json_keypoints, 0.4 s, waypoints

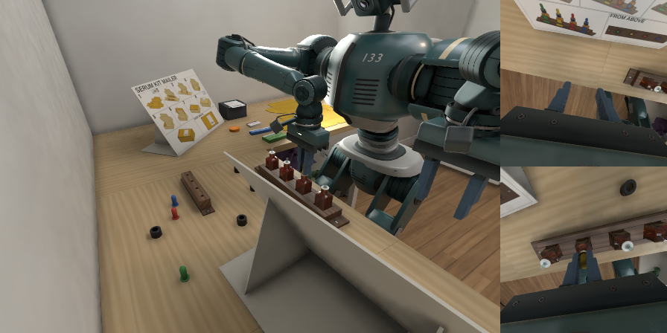R 298 44 101, 1 0 -100, 0 -100 0, 12. L 292 362 194, 1 0 -100, 0 -100 0, 47. Base. Camera 708 501 454, -41 -77 -49, -87 49 -4
{"right": {"points": [297.0, 43.5, 221.3, 297.9, 59.9, 101.4, 297.8, 28.0, 101.2]}, "left": {"points": [290.9, 361.6, 313.6, 292.0, 328.1, 193.6, 291.7, 395.5, 193.7]}, "base": [0.0, 0.0, 0.000]}

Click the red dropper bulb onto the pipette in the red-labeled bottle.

{"right": {"points": [297.0, 43.4, 220.1, 297.9, 67.4, 100.2, 297.8, 20.5, 100.0]}, "left": {"points": [290.9, 361.6, 313.5, 292.0, 328.1, 193.4, 291.7, 395.5, 193.6]}}
